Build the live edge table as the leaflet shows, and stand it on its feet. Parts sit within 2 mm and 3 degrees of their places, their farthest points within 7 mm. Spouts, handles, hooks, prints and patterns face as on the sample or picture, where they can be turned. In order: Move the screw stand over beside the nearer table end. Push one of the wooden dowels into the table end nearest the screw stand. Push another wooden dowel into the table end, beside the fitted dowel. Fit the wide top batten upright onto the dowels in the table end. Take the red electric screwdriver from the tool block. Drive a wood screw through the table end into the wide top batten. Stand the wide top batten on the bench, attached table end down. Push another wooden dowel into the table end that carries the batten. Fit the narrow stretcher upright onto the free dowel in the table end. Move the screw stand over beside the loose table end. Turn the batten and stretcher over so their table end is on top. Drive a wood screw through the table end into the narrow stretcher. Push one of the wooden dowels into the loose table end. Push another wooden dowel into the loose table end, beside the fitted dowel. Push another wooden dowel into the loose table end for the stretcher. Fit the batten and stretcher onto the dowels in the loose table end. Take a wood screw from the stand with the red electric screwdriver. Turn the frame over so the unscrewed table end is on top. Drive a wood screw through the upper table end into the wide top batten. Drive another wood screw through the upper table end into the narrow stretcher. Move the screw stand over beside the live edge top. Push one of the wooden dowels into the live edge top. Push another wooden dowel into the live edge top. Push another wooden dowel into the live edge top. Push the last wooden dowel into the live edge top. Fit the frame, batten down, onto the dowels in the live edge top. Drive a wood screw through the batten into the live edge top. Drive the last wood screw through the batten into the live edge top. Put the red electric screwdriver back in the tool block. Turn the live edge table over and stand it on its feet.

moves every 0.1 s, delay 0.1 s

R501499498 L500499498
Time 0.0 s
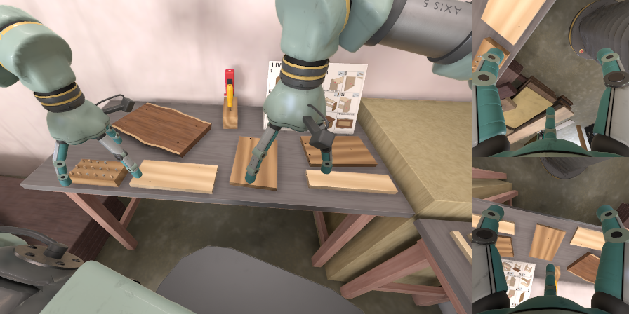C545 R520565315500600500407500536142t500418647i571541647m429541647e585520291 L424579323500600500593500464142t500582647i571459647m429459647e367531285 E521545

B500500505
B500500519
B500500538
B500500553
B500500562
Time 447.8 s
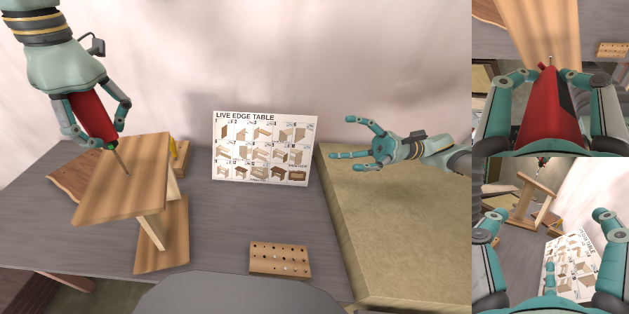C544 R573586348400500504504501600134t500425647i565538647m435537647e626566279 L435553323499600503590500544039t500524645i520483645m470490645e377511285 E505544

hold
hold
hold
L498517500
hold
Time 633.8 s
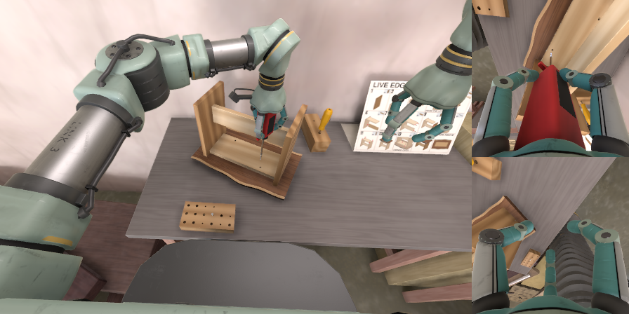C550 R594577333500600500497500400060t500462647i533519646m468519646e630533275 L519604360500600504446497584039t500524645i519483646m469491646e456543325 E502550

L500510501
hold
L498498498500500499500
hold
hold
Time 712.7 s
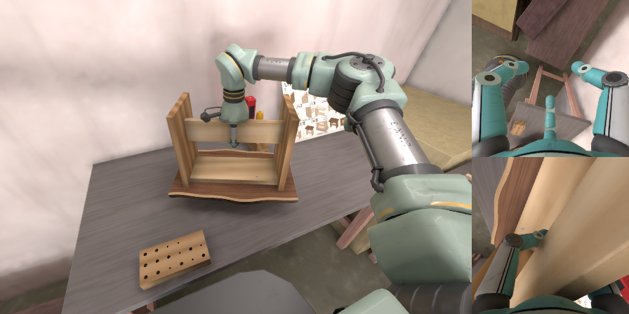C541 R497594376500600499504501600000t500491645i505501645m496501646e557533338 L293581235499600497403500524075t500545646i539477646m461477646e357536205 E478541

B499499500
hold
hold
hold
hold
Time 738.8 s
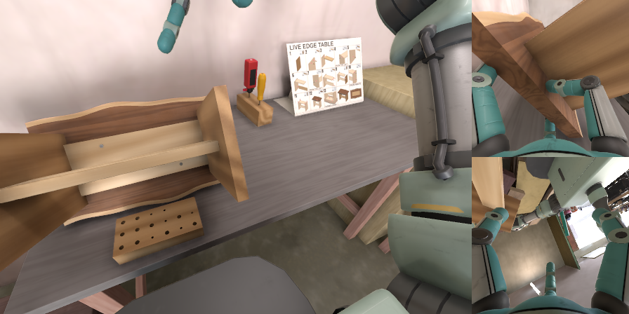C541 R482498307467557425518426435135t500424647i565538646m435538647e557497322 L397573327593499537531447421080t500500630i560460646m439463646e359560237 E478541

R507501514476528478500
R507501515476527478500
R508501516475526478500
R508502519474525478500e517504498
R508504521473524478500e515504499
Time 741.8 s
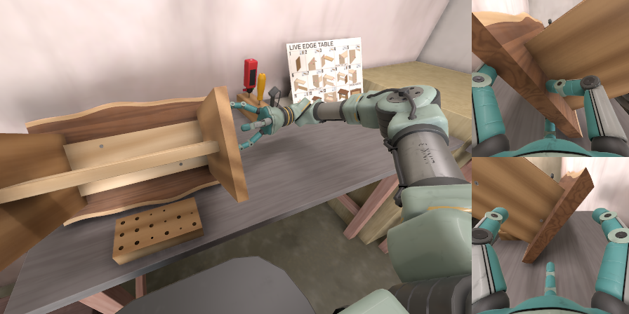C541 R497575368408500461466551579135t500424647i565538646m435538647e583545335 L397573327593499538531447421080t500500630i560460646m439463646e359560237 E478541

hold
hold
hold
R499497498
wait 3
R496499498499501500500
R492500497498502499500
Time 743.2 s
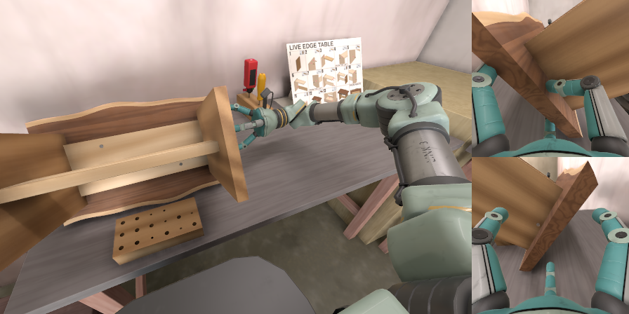C541 R490575366407501464470554579135t500424647i565538646m435538647e582544335 L397573327593499538531447421080t500500630i560460646m439463646e359560237 E478541

R482498492
R483498491
R485498491
R491497491
R496495492
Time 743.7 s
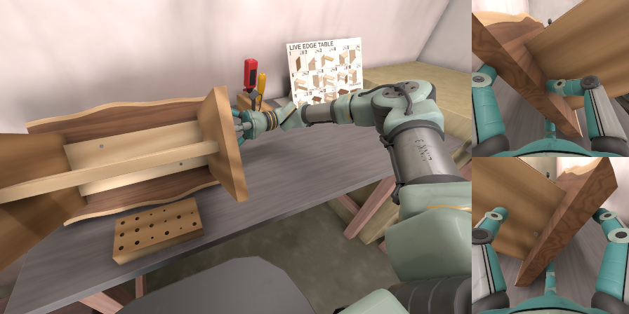C541 R482575362407501464471554579135t500424647i565538646m435538647e580543336 L397573327593499537531447421080t500500630i560460646m439463646e359560237 E478541

R500495493
R501495494
hold
hold
hold
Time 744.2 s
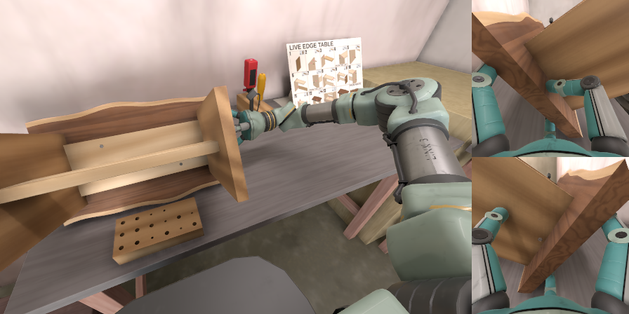C541 R482573360406501465471554579135t500424647i565538646m435538647e582542335 L397573327593499537531447421080t500500630i560460646m439463646e359560237 E478541

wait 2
Rt500514502i496497500m504497500
Rt500534504
Rt500535504i497498500m503498500
Rt500537499
Rt500539491
Rt500540483
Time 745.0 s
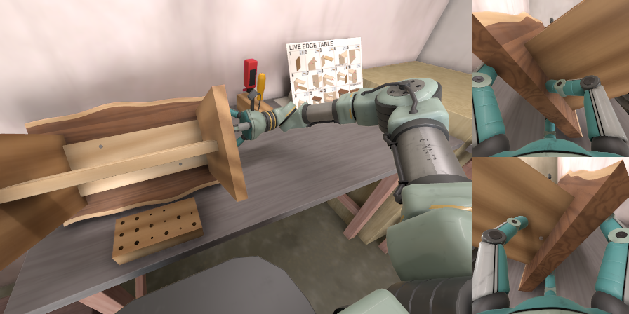C541 R482573360407501464470554579103t500464650i561536646m439536647e581542335 L397573327593499538532447421080t500500630i560460646m439463646e358560237 E478541

Rt500536477
Rt500530472
Rt500524474
Rt500522476i500495501m500496501
Rt500521480i500488502m501491502
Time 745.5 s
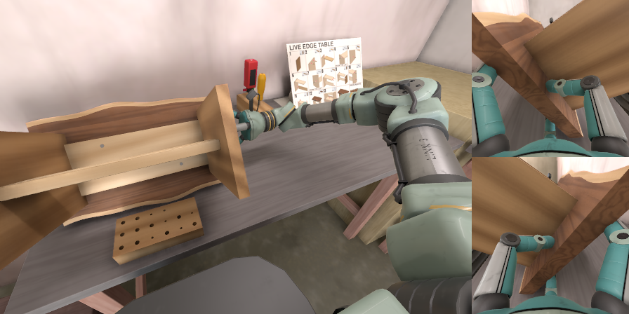C540 R482573360407501464470555578085t500501630i562543645m438541645e581542335 L397573327593499538531447421080t500500631i560460646m439464646e359560237 E478541

R502500501i500481503m502485502
Ri498477504m503479503
Ri495476504m504476503
R502499498503501500500t500520479i493474503m506475502 L500498496504500502500
R503498494505501501500 L501497493506500503500
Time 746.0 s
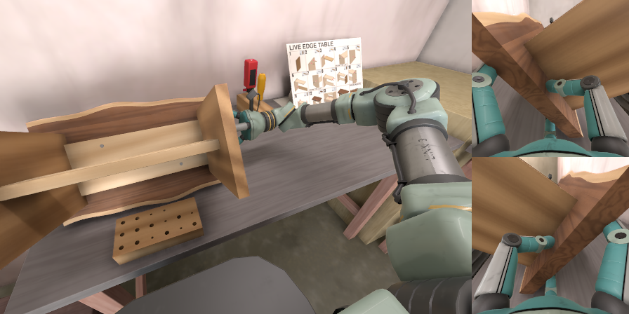C541 R482573360407500464470554578081t500499633i562538647m438537647e581542335 L397573327593499538532447421080t500500631i560460646m439464646e359560237 E478541

R505496489509501503500 L504495488510499505500
R506495484513501504500 L506493483513499506500
R508493481516501506500 L508492480517499508500
R508493480518501507500 L508491479519500509500
R507492483520501507500 L507490482520500509500
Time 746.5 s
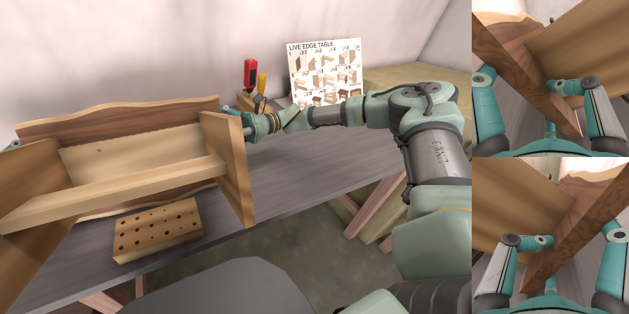C540 R485571353407500464466535587081t500498633i562536647m438536647e589543332 L400571320593500538536467413080t500500631i560460646m439464646e356560229 E478541

R505491488520501507500 L505489487521500509500
R503490493520501507500 L504488492521500509500
R501489498521501508500 L502487497522500509500
R501486499520501508500i499502499m499498500 L502485498520500508500i502505501m499503502
R501480500520501508500i498502498m500498500 L502479499521499509500i504508501m498503502
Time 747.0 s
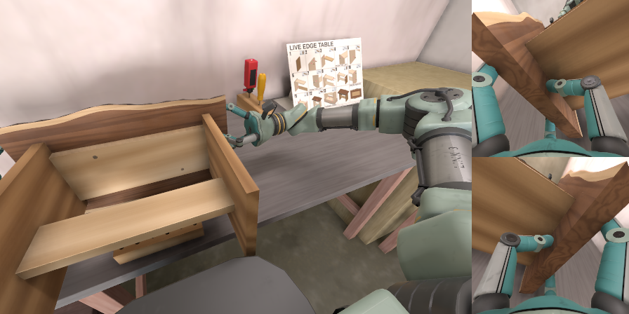C541 R486568349407500464464498593082t500500632i561536647m437543645e594545329 L402568316593499537537504407084t500499629i560462647m436456644e356560224 E478541

R501470500519500507500i498503497m500494500 L502471499520499508500i505510501m499508503
R502462498518501507500i500500497m504477503 L501463497519499508500i506513500m505524506
R502456496517501507500i503497499m513472506 L502457495518500507500i505516499m511527507
R502454495516501506500i506492501 L502453495518499506500i505518499m512526507
R502455497516501506500e499484498 L502456497518499506500e500488506
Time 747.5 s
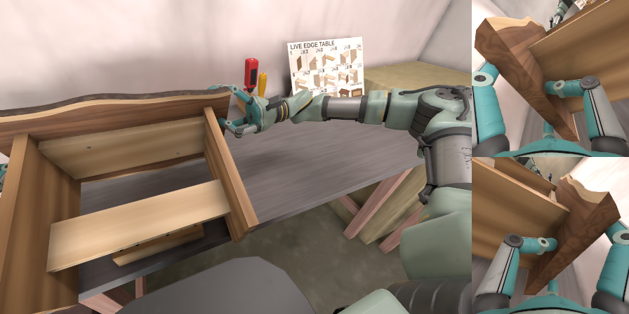C541 R486553349407500464466465587089t500503630i562539645m433546642e596541327 L402553316593499537535537414087t500499629i562463646m432455644e356557223 E478541

R501460498516501506500e498487499 L501460499519499506500e500489507
R501465499516501506500i498494504e497490500 L501465499519500506500e501491508
R501467499517501506500i497492504m512477505e497491500 L502467499519500506500e501494508
R501468498518501507500i495490505e497492500 L502468498520500506500e501494509
R501469497518501507500i492487504m511479505e496493501 L503469498520500507500
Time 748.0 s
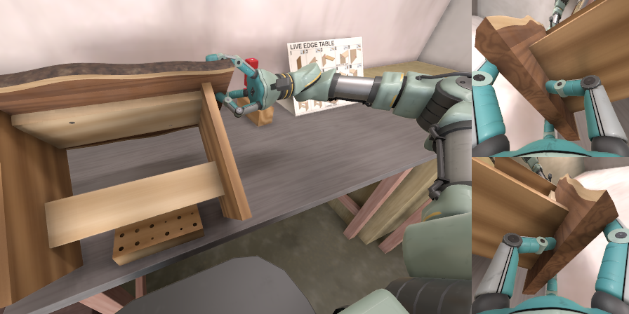C541 R487539349407500464472437572087t500501631i564538647m434543643e597537325 L401540316593499537529565429086t500500629i562464646m432457644e356553224 E478541

R501472497518501507500i490485503e496493501 L503471498520500507500
R501476498518501507500t500520479i490485501m509480504e495494502 L503474498520500507500
R500480498519501507500 L503479498521500506500
R500484498519501507500 L503484499521500506500
R500487497519501507500 L503487499521500507500
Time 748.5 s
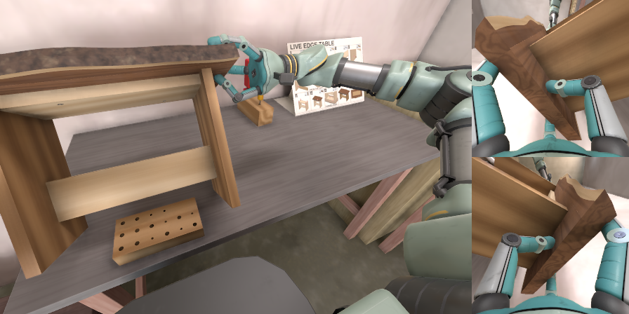C541 R487532349407500465481415549083t500500632i561536647m434541643e597535325 L401532316593498537520586453085t500500629i562464646m432460645e357551226 E478541

R500490497519500507500 L503489498521500507500
R500493497520500507500 L503493498521500507500
R500497497520500508500 L503497499521501507500i498502501m510519505
R500501497520500508500 L503501499522501507500i497503501m509521504
R500504497520500508500 L503504499522501507500i497505501m509522504
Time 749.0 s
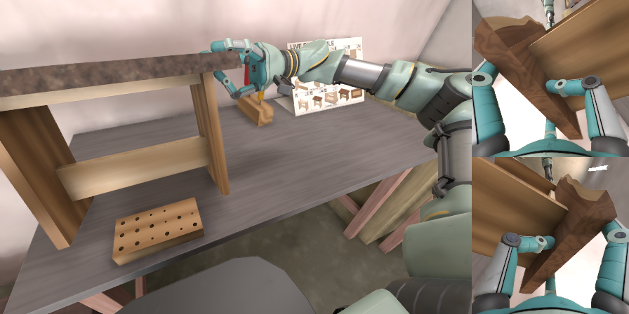C541 R487531349407500465491403524082t500499632i559538647m433537644e597538325 L401532316593498536510597479084t500501629i560458646m432464646e357553227 E478541

R500506497519500507500i503496500m510483503 L503507499520500507500i499513502m509521504
R500507497518500507500i506493499m510481502 L503508498517501506500i502520501m510521503
R500508497514500506500i508490499m510479502 L503508498513501505500i501521502m509522503
R500509497510500504500i509484499m510478501 L504508498510501503500
R501508497i507483500m510477501 L504507498
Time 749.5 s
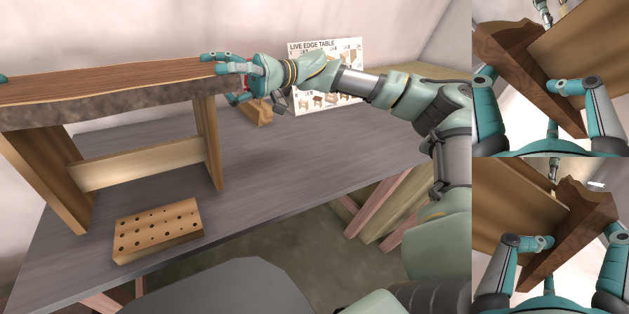C541 R487538349406501465499400501083t500498632i561540646m434533644e598542326 L401538316594498535501600503083t500502630i557458646m431470647e357556227 E478541

R500506496i505482501m510477501 L504507498
R500504496 L504505498
R500503496 L504503498501500500500
R500502497501500501500 L504502498
R499502498 L503504499
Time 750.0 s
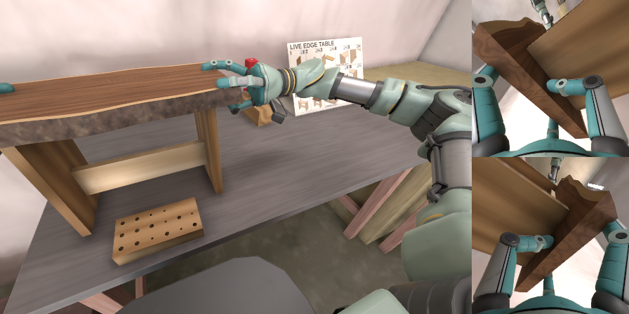C541 R487541349406500465500400501083t500498633i562539646m434532645e598544326 L401541316593498536501600504083t500502630i558458646m432470647e356558227 E478541

R498502499500500500500 L502504500500501500500
R498502499
R498502500
Li506511500
Li509516499
Li509516500
Li507517501
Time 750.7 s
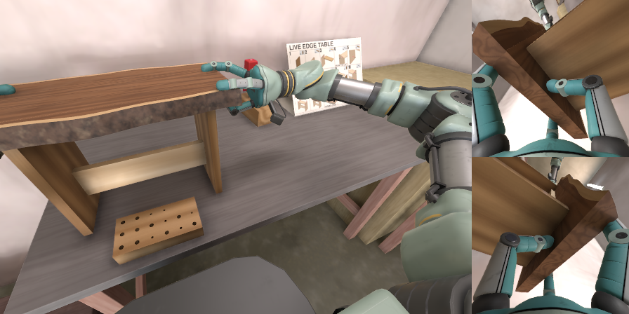C541 R487541350406500465500400501083t500498633i562538646m434533645e597545327 L401541317593498536501600504084t500502630i560458646m432469647e356558228 E478541

R498504499501499500500t500518484i499498500m510486502 L502506501t500481482i502510501m509512503
Rt500507495i500499500m503495501 L502505501t500493494i500504500m502505501
R498503499t500499500i501500500m499500500 Lt500501500i500500499m499500500
R498501500t500497501i503498501m498500500 L501503502t500502500i502500500m497501500
R498500500t500497501i504499501m497501500 L501502502t500503500i504499500m496500500
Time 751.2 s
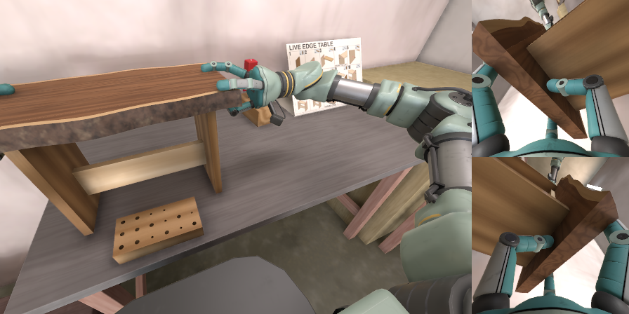C540 R486541350407500464500400500087t500495634i563540646m434535644e597545328 L401541317594497535501600504088t500505631i560457645m432466647e356559228 E478541

R499500500t500498500i504501500m496502500 L501501502t500502500i504498500
R500498500t500472508i506502500m493506501 L501500501t500529511i508499501m498496500
R502497499t500445510m496505501 L500500499t500560514i507501501m499495500
R504498499t500433508m499504502 L498499497t500570510i505503501m500494500
R510498499t500455503i501499501m502501502 L493499493t500542504i502503501m501496500
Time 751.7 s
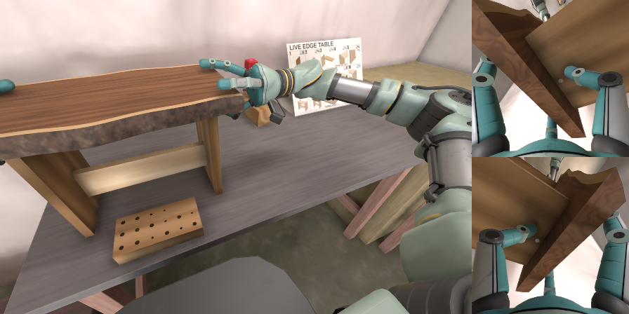C541 R487541350407500464500400500132t500444647i571542646m426541645e597544327 L401541317594497535501600504133t500559647i570456646m428461647e357559228 E478541

R517498500t500481500m502500501 L490499489500500500500t500519499
R524498499i500499500 L485499484t500502500i500501500
R529497497 L482499480t500499500i500501500
R532495492 L482496474
R533492486 L486493469i500501500
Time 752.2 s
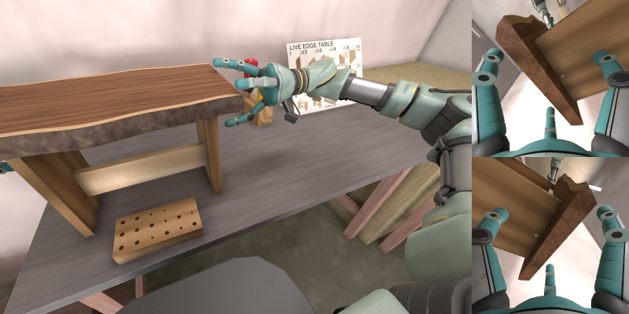C541 R499540349407500464500400500142t500425646i571541646m428540646e604545322 L393540308594497535501600504142t500575647i571459647m429459647e355558222 E478541

R532489480500500500500m501500500 L491489464i498502500
R530488477m503499500 L495488464i496502500
R524489480i499499500m505498500 L497489470i495503500
R517492486i498498500m505498500 L498493479m501500500
R509496493i496497500 L499496489m503501500
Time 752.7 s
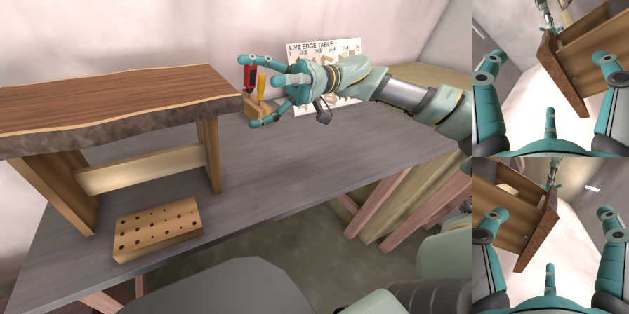C540 R509536341406500465500400500139t500425646i569540647m433538647e614546313 L390537296594497535501600504139t500575647i566462647m429459647e354556210 E478541

R503498497i496498500 Lm504502500
Lm505503499
hold
R501498498
hold
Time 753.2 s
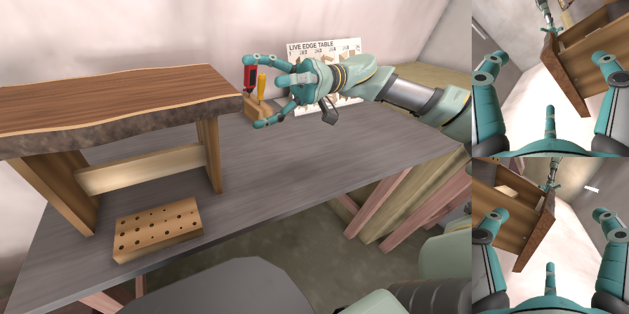C540 R510535340407500464500400500135t500425647i565538647m435538647e615546312 L390536295594497535502600504134t500575647i565463647m435463647e355556209 E478541

hold
L500499499
R502499500 L499499500
hold
hold
hold
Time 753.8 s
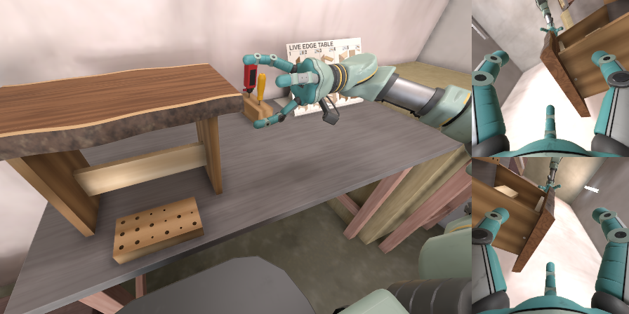C540 R511535341407500464500400500135t500425647i565538647m435538647e615546312 L390536295594497535502600504134t500575647i565463647m435462646e355556209 E478541

hold
hold
hold
hold
hold
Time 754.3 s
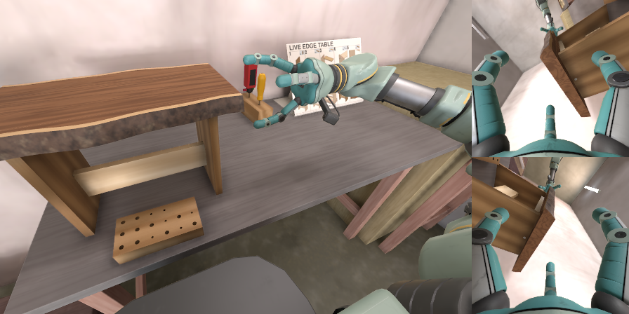C540 R511535341407500464500400500135t500425647i565538647m435538647e615546312 L390536295594497535502600504134t500575647i565463647m435462646e355556209 E478541

hold
hold
hold
hold
hold
